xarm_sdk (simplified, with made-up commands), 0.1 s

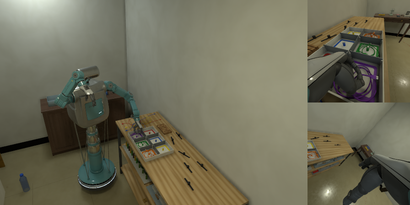R 505 -258 639, 0 0 -100, 100 0 0, 96, tips 15 -12 123, 21 106 124, 4 106 125. L 447 267 48, 0 -61 -79, -93 -30 23, 0, tips 17 -38 107, 19 -51 108, 7 -44 67. Base. Camera 1847 -1009 1406, -60 66 -46, 73 68 3
right.set_servo_cartesian([505.0, -257.7, 638.6, 180.0, 0.0, 90.0])
right.set_gripper_position(850)
right.move_thumb(15.0, -12.0, 123.1)
right.move_index(21.2, 105.6, 124.2)
right.move_middle(4.0, 106.3, 125.3)
left.set_servo_cartesian([447.4, 266.6, 48.4, 163.7, -34.4, -62.7])
left.set_gripper_position(0)
left.move_thumb(17.5, -38.0, 106.9)
left.move_index(19.1, -51.1, 108.3)
left.move_middle(6.9, -44.0, 66.8)
base.move(0.0, 0.0, 0.0)

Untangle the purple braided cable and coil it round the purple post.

right.set_servo_cartesian([505.2, -257.8, 638.7, 180.0, 0.0, 90.0])
left.set_servo_cartesian([449.3, 270.8, 43.2, 168.2, -27.9, -72.1])
left.move_thumb(17.8, -41.3, 105.0)
left.move_index(19.4, -48.1, 106.0)
left.move_middle(6.8, -44.1, 66.9)
